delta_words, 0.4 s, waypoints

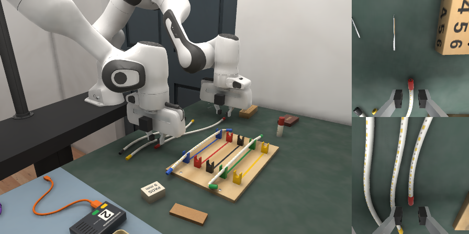R -65 362 701, 0 100 0, 81 0 -59, 25. L 180 363 916, 0 100 0, 80 0 -60, 25. Camera 397, 0 38 92, 100 1 0

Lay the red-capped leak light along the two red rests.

R down 20 tipaway 0 L down 20 away 1 tipaway 0
